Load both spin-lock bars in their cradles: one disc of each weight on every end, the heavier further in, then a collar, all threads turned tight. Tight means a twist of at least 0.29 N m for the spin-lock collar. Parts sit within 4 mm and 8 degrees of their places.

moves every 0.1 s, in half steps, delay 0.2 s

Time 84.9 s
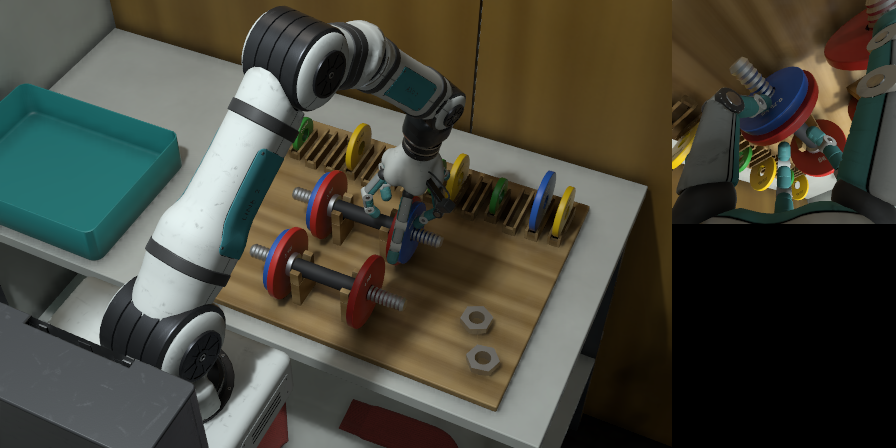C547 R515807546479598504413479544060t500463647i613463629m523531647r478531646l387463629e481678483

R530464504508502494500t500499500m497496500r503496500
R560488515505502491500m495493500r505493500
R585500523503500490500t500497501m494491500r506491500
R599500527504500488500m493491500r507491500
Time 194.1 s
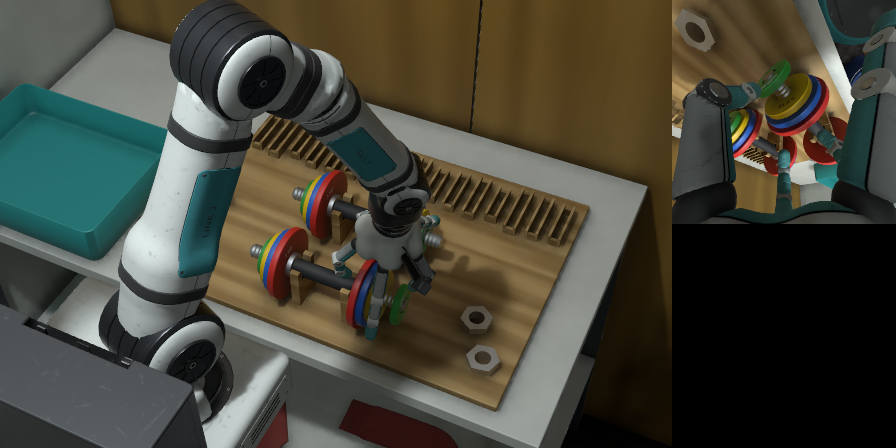C547 R507800508490597524413480544093t500445647i613463629m532544646r468544647l388464630e468656454

R488534506
R477516509
R467504512
R466500513
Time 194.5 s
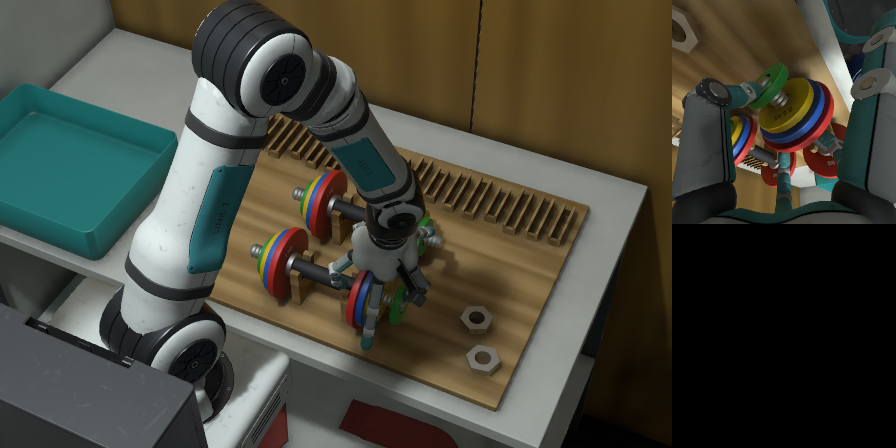C547 R505807509490597524413480544094t500445647i613463629m532544646r468544647l388464630e472659459

R476498511
R485498506
R490498502
Rt500504499
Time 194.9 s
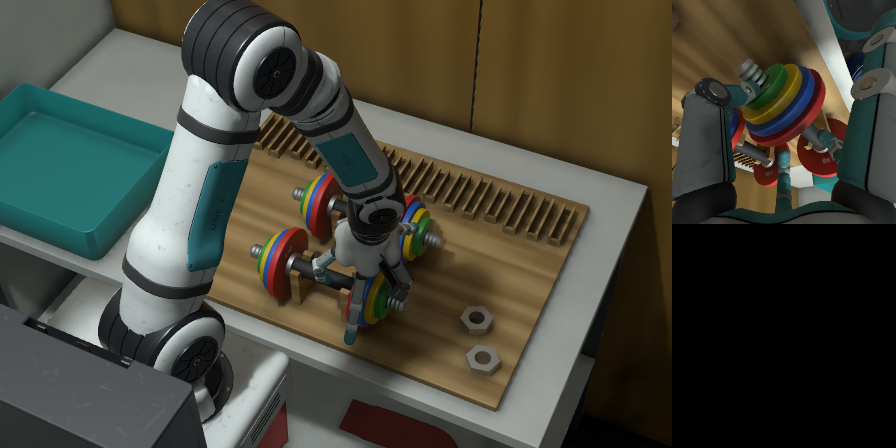C547 R499807512490597524413480544095t500443647i613463629m532544646r468544647l388464630e470659461

Rt500506499
Rt500507499
Rt500508500
Rt500509500
Rt500510500
R503496497
R508490494t500511499
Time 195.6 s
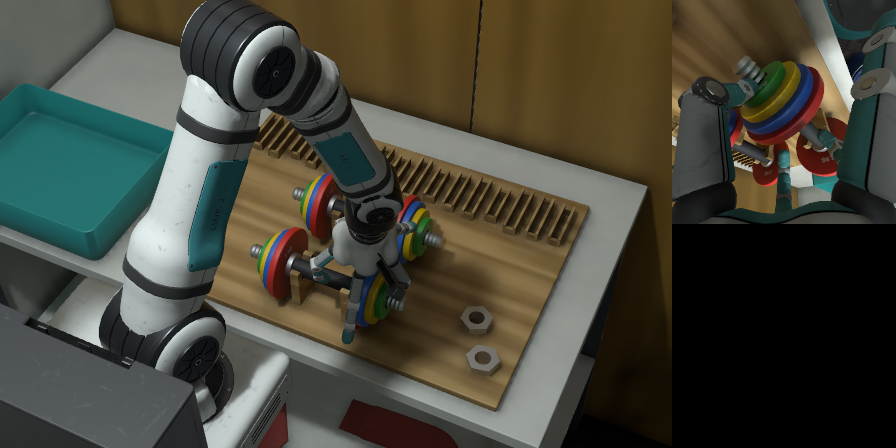C547 R498807512490597524413480544096t500441647i613463629m532544646r468544647l388464630e469658461

R511478493
R509468495t500508499
R505454497
R503448497t500499500
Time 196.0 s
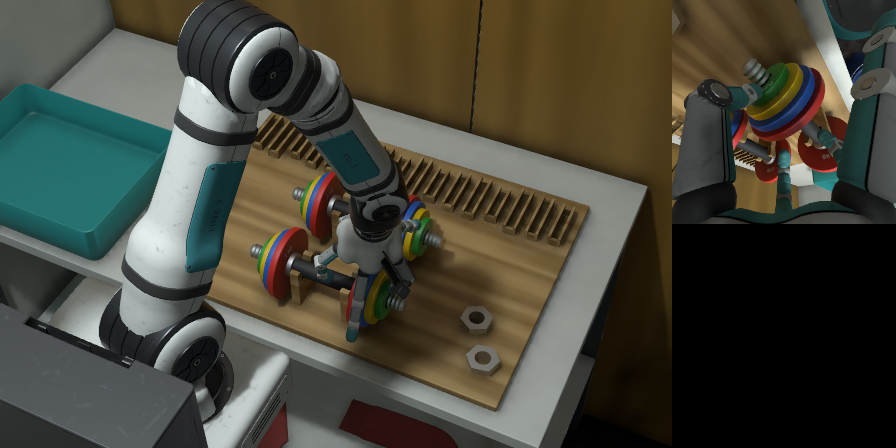C547 R500805512490597524413480544091t500449646i613463629m532544646r468544647l388464630e469658459

R501464496t500494500
hold
Rt500496500
hold
